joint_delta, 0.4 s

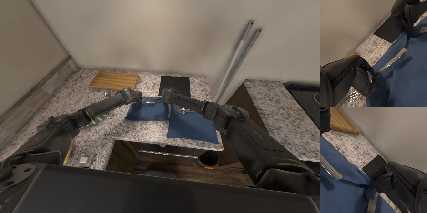R joints 61 9 -88 66 20 -52 72, 626 29 946, 15 3 -99, 98 15 15, 0, tips 14 45 100, 17 50 106, 4 46 105, -10 41 103, -24 43 92. L joints 43 42 -63 93 26 -57 53, 574 193 950, 3 0 -100, -100 4 -3, 0, tips 15 -32 90, 15 -47 91, 5 -37 54, -8 -35 48, -18 -35 44. Torso joints 881. Base. Head 6 54. Camera 127 9 1541, 58 6 -81, 10 -100 0

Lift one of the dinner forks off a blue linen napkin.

R499499500499499501501500t503520487i498478489m500491495r500500500l500500500 L545441503376504512493501t501497498i500502498m500500500r500501500l500501500 T501 B500500500
